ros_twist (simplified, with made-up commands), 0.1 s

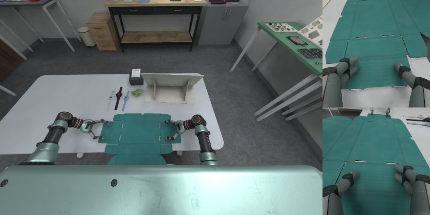R 387 -36 21, -1 79 -61, 99 8 9, 80, tips 0 -49 145, 12 48 147, -12 48 147. L 389 390 22, -1 -70 -71, -99 10 -8, 81, tips 0 50 146, 12 -47 147, -12 -49 147. Base. Head 0 57. Camera 119 -2 741, 54 0 -84, 0 -100 0

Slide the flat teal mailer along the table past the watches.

right_twist: {linear: {x: -0.001, y: -0.010, z: 0.000}, angular: {x: 0.00, y: 0.00, z: 0.00}}
right_gripper: {position: 0.079}
right_thumb: {thumb_x: 0.000, thumb_y: 0.000, thumb_z: 0.000}
right_index: {index_x: 0.000, index_y: 0.000, index_z: 0.000}
right_middle: {middle_x: 0.000, middle_y: 0.000, middle_z: 0.000}
left_twist: {linear: {x: 0.000, y: -0.011, z: -0.001}, angular: {x: 0.00, y: 0.00, z: 0.00}}
left_gripper: {position: 0.080}
left_thumb: {thumb_x: 0.000, thumb_y: 0.000, thumb_z: 0.000}
left_index: {index_x: 0.000, index_y: 0.000, index_z: 0.000}
left_middle: {middle_x: 0.000, middle_y: 0.000, middle_z: 0.000}
cmd_vel: {linear: {x: 0.000, y: 0.010}, angular: {z: 0.00}}
head: {pan: 0.00, tilt: 0.00}
